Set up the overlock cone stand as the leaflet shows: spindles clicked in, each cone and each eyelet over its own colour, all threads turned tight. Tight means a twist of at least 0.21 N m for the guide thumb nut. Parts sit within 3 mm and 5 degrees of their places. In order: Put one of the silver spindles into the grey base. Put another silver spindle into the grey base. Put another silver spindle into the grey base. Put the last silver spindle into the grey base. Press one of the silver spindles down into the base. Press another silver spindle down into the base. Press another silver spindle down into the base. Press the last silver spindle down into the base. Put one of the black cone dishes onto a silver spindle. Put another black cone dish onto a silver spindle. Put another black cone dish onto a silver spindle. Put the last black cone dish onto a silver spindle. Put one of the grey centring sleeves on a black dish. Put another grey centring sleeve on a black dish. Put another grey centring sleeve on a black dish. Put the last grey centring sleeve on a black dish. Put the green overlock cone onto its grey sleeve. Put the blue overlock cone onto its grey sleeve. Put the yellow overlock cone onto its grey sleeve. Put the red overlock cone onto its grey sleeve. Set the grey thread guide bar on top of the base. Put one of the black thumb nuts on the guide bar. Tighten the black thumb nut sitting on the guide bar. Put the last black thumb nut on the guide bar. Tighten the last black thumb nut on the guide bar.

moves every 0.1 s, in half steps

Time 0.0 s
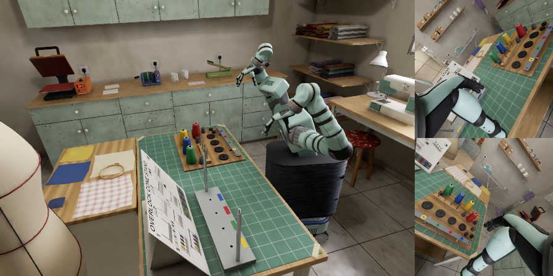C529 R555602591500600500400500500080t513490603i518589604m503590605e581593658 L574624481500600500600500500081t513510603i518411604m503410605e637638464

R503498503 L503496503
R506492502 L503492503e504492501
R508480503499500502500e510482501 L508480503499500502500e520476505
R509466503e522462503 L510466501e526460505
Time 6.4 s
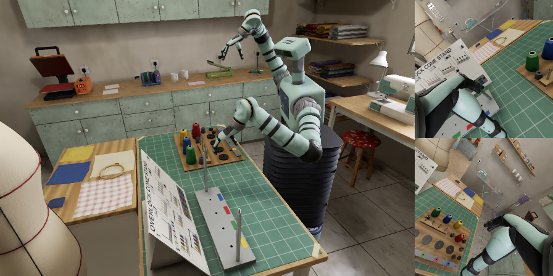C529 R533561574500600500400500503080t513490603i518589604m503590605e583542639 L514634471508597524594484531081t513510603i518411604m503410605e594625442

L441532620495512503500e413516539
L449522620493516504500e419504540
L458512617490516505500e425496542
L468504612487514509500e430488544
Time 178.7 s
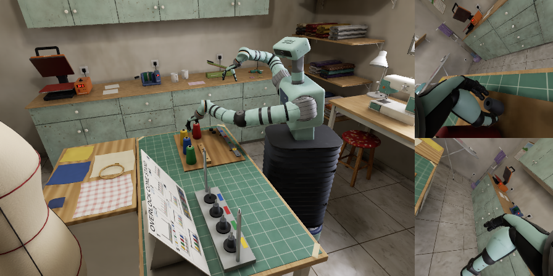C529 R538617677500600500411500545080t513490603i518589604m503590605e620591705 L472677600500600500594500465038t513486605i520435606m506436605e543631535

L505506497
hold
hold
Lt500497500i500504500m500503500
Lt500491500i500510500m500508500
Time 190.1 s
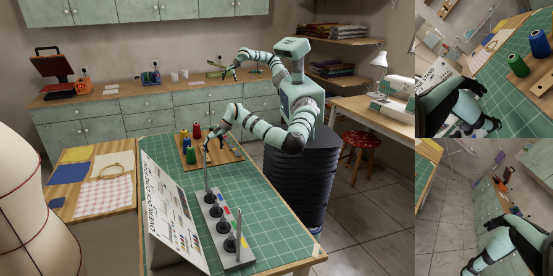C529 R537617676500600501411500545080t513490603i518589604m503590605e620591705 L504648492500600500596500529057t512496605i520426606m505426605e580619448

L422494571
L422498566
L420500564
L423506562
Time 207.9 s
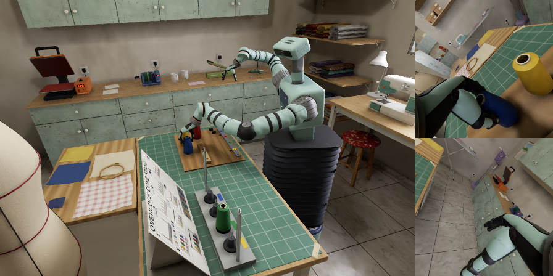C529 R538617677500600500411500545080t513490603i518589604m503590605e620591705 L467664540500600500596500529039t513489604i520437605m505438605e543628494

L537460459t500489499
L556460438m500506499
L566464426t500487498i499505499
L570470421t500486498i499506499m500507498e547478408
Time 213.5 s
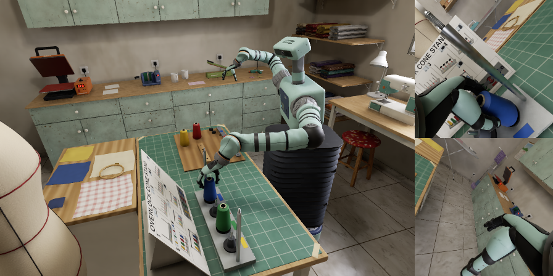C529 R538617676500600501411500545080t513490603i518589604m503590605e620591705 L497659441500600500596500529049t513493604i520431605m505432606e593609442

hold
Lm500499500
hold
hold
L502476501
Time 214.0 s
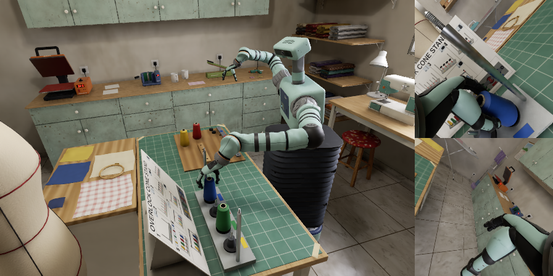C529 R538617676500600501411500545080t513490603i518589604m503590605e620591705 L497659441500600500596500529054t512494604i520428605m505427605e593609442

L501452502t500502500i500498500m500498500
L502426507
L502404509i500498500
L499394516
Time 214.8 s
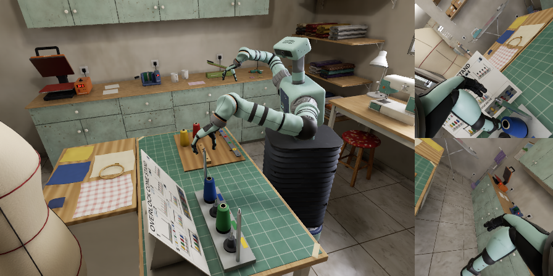C529 R538617676500600501411500545080t513490603i518589604m503590605e620591705 L494621452500600500596500528058t512496604i520426605m505425605e587601446

L483434578
L479454590500502500500
L477472597500504500500
L474486601
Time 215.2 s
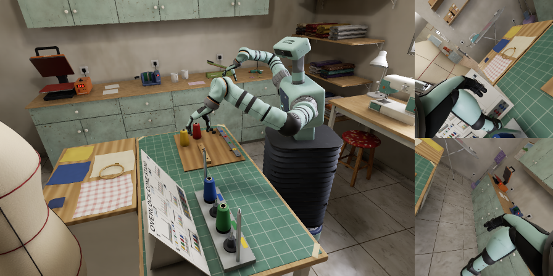C529 R538617677500600501411500545080t513490603i518589604m503590605e620591705 L489613469500600500597500526058t512496604i520426605m505425605e574601452

L474496601499502502500
L476504601501504502500
L476510601502504501500
L476516599500504500500
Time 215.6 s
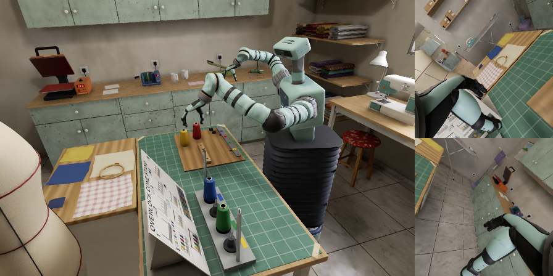C529 R538617677500600501411500545080t513490603i518589604m503590605e620591705 L482614492500600500597500524058t512496604i520426605m505425605e562601461

L477520597
L477524597502504501500
L475528597
L476532595500504500500
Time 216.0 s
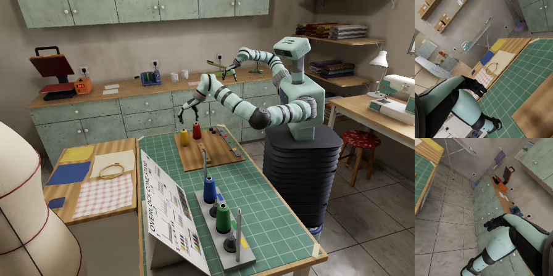C529 R538617677500600501411500545080t513490603i518589604m503590605e620591705 L475620513500600500598500522058t512496604i520426605m505425605e552603473

L479536592
L479538592501502502500
L477542589501504502500
L478544587
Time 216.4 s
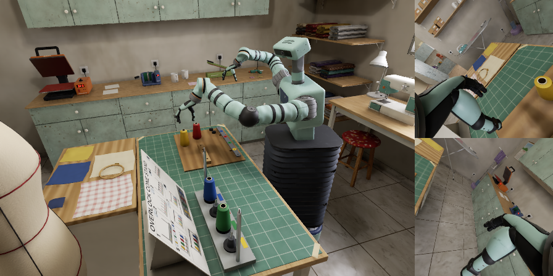C529 R538617677500600500411500545080t513490603i518589604m503590605e620591705 L468630536500600499598500519058t512496604i520426605m505425605e543607488

L478548587
L478550585502502501500
L479552583502504501500
L481554578
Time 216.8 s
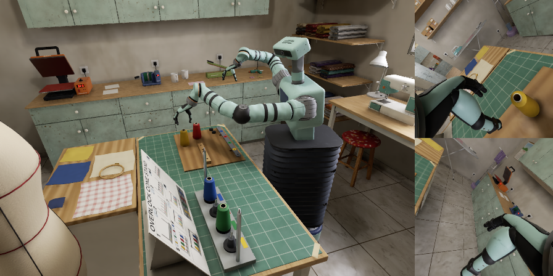C529 R538617677500600500411500545080t513490603i518589604m503590605e620591705 L462642556501600500598499517058t512496604i520426605m505425605e539612506

L483556570499502502500
L489548549
L494536525
L498520506
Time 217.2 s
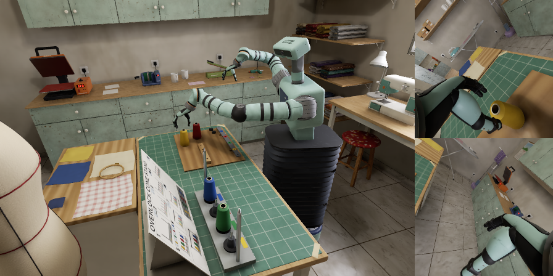C529 R538617677500600500411500545080t513490603i518589604m503590605e620591705 L460652566500600499599500517058t512496604i520426605m505425605e538616519

L502504499
hold
L503496497
hold
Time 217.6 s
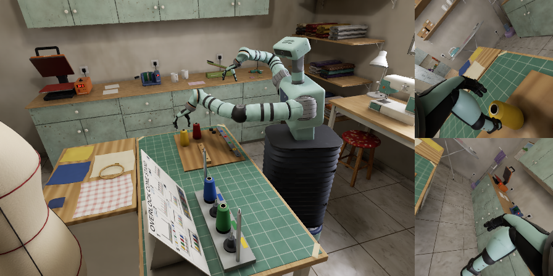C529 R538617677500600500411500545080t513490603i518589604m503590605e620591705 L460653566500600500599500517058t512496604i520426605m505425605e538616519

hold
hold
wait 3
L504498495
hold
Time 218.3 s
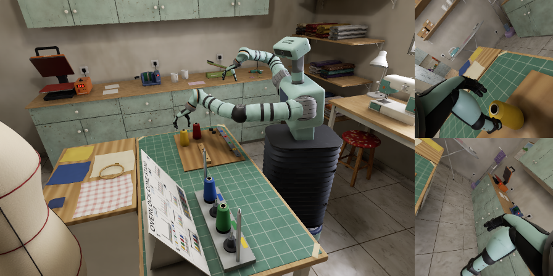C529 R538617677500600500411500545080t513490603i518589604m503590605e620591705 L460653565500600500599500517058t512496604i520426605m505425605e538616519

hold
L503496497
hold
L503498497
L505512497502502501500
L505530497
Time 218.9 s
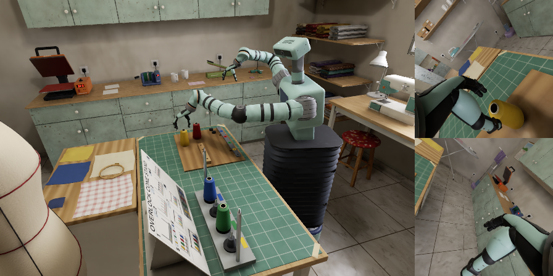C529 R538617677500600500411500545080t513490603i518589604m503590605e620591705 L460654565500600500599500516058t512496604i520426605m505425605e538617518

L505540497
L505544497
L503536497
L503522497
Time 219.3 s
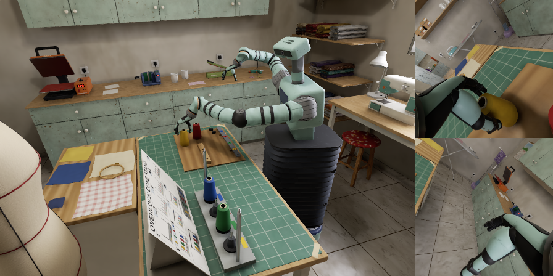C529 R538617677500600500411500545080t513490603i518589604m503590605e620591705 L460663565500600500599500516058t512496604i520426605m505425605e539622517

L502508499
hold
hold
Lt500496500i500503500m500503500
Lt500494500i500505500m500505500
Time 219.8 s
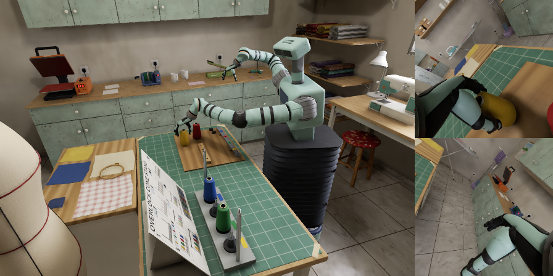C529 R538617677500600500411500545080t513490603i518589604m503590605e620591705 L460665565500600500599500516058t512496604i520426605m505425605e539623517

Li500505500m500505500
Lt500495500i500505500m500505500
Lt500495500i500505500m500505500
Li500505500m500505500
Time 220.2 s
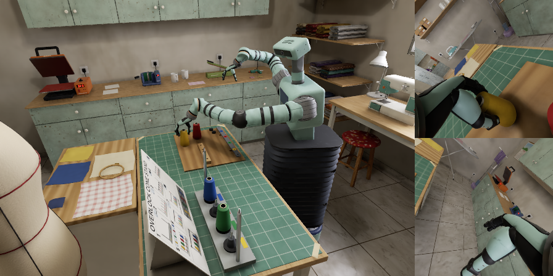C529 R538617677500600500411500545080t513490603i518589604m503590605e620591705 L460665565500600500599500516046t513490604i520432605m505431606e539623517

Lt500496500i500505500m500505500
Lt500501500i500505500m500505500
Lt500497500i500501500m500502499
Lt501491499i500502500m500503499
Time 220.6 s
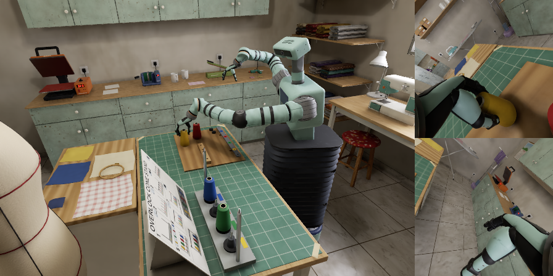C529 R538617677500600500411500545080t513490603i518589604m503590605e620591705 L460665565500600500599500516040t513489605i520436605m505436606e539623517

Lt501484498i499504499m500504498
Li499505499m500505499
Lt501485498i499508499m500508498
Lt501486498
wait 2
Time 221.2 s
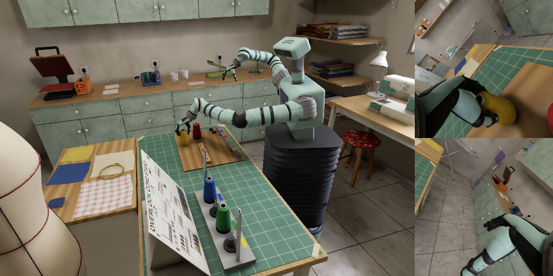C529 R538617677500600500411500545080t513490603i518589604m503590605e620591705 L460665565500600500599500516038t513486605i520436605m505436605e539623517

L507482490
L513466477500498500500
L527458452500496500500e496484443
L540460429500494500500
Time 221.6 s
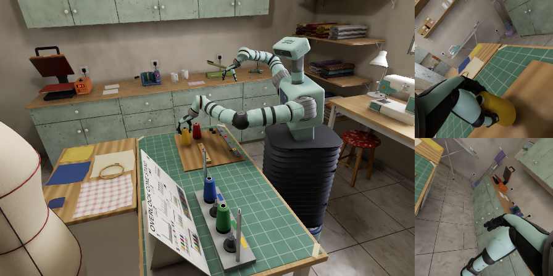C529 R538617677500600500411500545080t513490603i518589604m503590605e620591705 L464659558499600500598501518038t513486605i520436605m505436605e539621509

L549464414500492500500
L550466409500490500500
L551470407499488498500
L551472407499488498500
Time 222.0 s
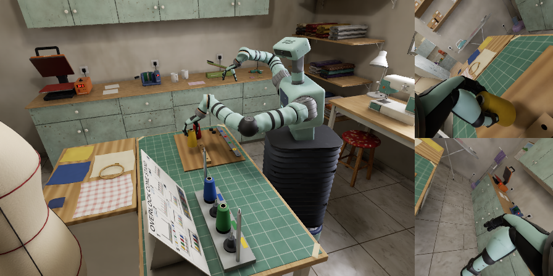C529 R538617677500600500411500545080t513490603i518589604m503590605e620591705 L475652539499600500597501525038t513486605i520436605m505436605e543619488

L551476407501488498500
L551476407501488498500
L552476405499486498500
L552478405499486498500
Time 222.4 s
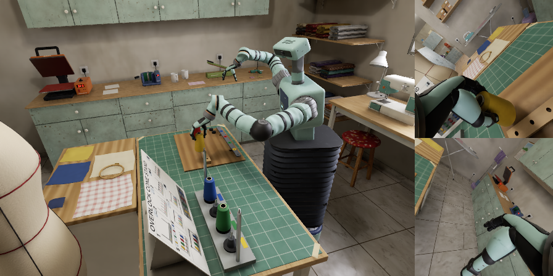C529 R538617677500600500411500545080t513490603i518589604m503590605e620591705 L487648519499600500594501534038t513486605i520436605m505436605e553615470

L550476404501486498500
L550478404501486498500
L548478404498486499500
L546476403498486499500
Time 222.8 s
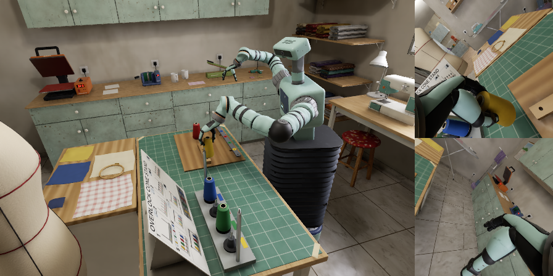C529 R538617677500600500411500545080t513490603i518589604m503590605e620591705 L498644498499600500590501544038t513486605i520436605m505436605e568609455

L544476403501486498500
L542478402501486498500
L540478403500486500500
L538478403500484500500
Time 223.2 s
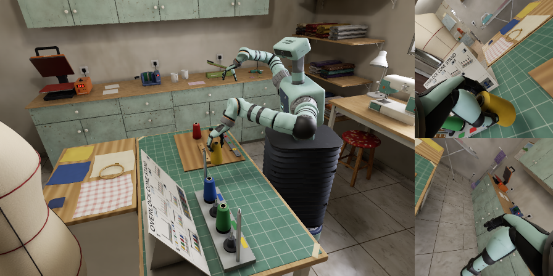C529 R538617677500600500411500545080t513490603i518589604m503590605e620591705 L507639477499600500585501553038t513486605i520436605m505436605e586601446

L534476402498484499500
L530476400499486498500
L526478399501486498500
L522478398500486500500
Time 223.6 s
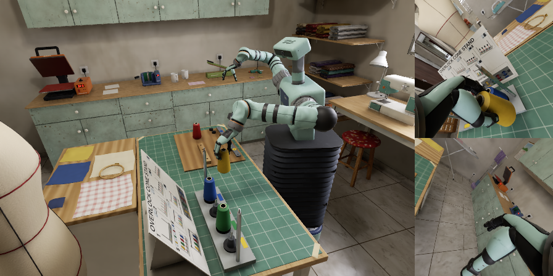C529 R538617677500600500411500545080t513490603i518589604m503590605e620591705 L513635455500600501578500562038t513486605i520436605m505436605e602592444

L519476397499486502500
L516476398498486499500
L510478398498488499500
L504478397498488501500
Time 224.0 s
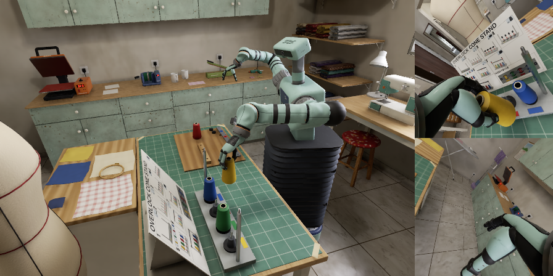C529 R538617677500600500411500545080t513490603i518589604m503590605e620591705 L516630432500600500572500570038t513486605i520436605m505436605e608588444

L500478398499486502500
L498482397500488500500t500486498m500507499
L496486396498488499500
L494490396498488499500
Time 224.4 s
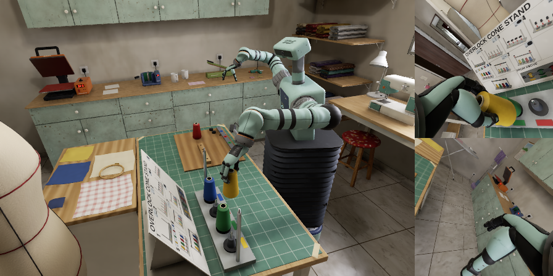C529 R538617676500600500411500545080t513490603i518589604m503590605e620591705 L516627411500600501566500575038t512486605i520436605m505436606e605591444

L491500397498490499500
L492514402498490501500
L495536419498492501500
L496550438498494499500e453530509
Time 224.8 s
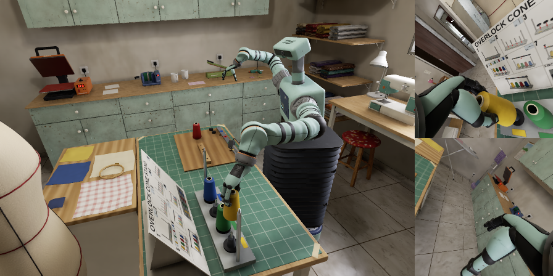C529 R538617676500600501411500545080t513490603i518589604m503590605e620591705 L515633388500600501560499580038t512486605i520436605m505436606e594599444

L498550464498496499500
L500540487498498501500
L500522500
hold
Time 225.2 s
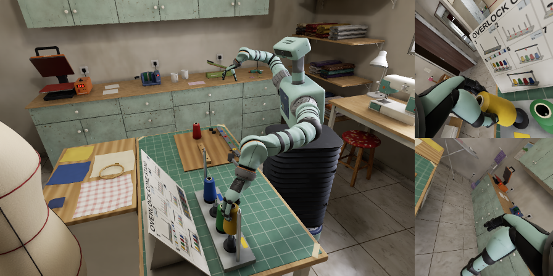C529 R538617676500600501411500545080t513490603i518589604m503590605e620591705 L515641384499600500559500581038t512486605i520436605m505436606e590602444

hold
L501496502
hold
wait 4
L503496505
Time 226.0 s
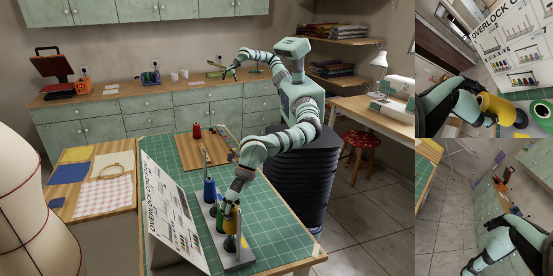C529 R538617676500600501411500545080t513490603i518589604m503590605e620591705 L515641384499600500559500581038t512487605i520436605m505436606e590603444

L502494507
hold
hold
L502504501500498500500
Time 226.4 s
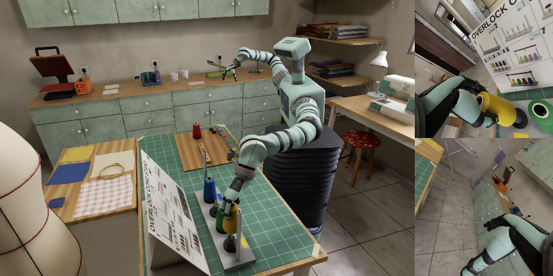C529 R538617676500600501411500545080t513490603i518589604m503590605e620591705 L515640385499600500559500581038t512487605i520436605m505436606e591602444

L502514499
L502518499499500498500
L502522501
L504532501500500500500
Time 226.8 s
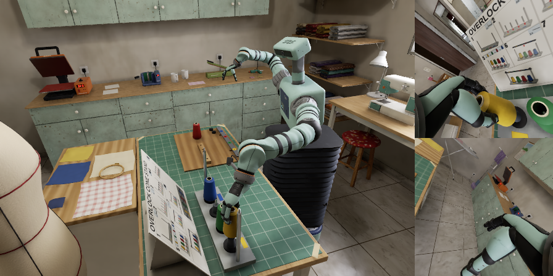C529 R538617676500600501411500545080t513490603i518589604m503590605e620591705 L515644384501600500558500581038t512486605i520436605m505436606e590604444

L504542501
L504548501t502485497
L502544501
L501532502
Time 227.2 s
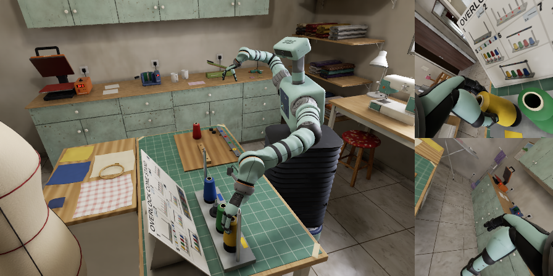C529 R538617676500600501411500545080t513490603i518589604m503590605e620591705 L515656384500600500558500581038t513486605i520436605m505436606e590607443

L501518502t501489498i500505499m500505498
L503506503t500496500i500502500m500502500
Lt500501500i500499500m500499500
Lt500501500m500499500
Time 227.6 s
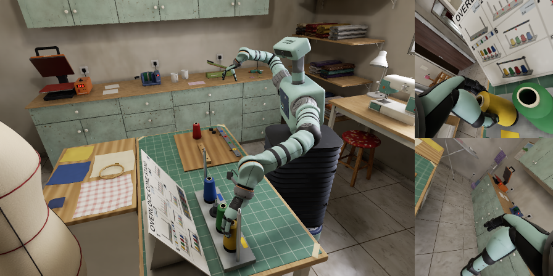C529 R538617676500600501411500545080t513490603i518589604m503590605e620591705 L515659384500600500558500581040t513488605i520435606m505435606e591608443

Lt500502500i500498500m500498500
L502496501t500502500i500498500m500497500
Lt500505500i500495500m500494500
Lt500505500i500493500m500493500
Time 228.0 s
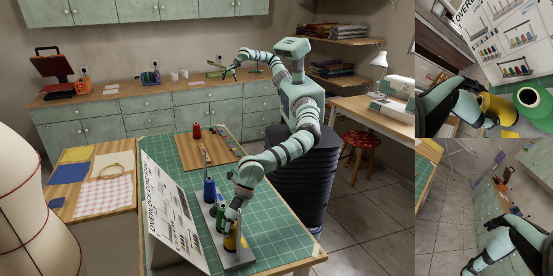C529 R538617676500600501411500545080t513490603i518589604m503590605e620591705 L515659384500600500558500581048t513491605i520431606m505430606e590609443

Li500495500
hold
Lm500500499
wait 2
L503476503
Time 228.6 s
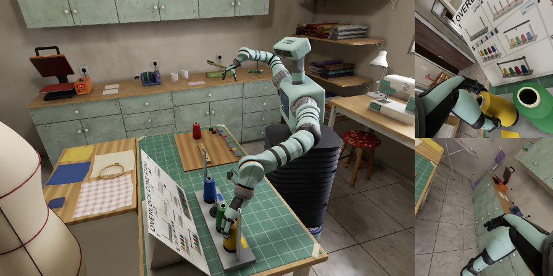C529 R538617676500600501411500545080t513490603i518589604m503590605e620591705 L515659384500600500558500581054t513494605i520428606m505428605e590609443

L503454509499500502500t500502500i500498500m500498500
L505436526499502502500
L506426548500504500500
L507436573502506501500
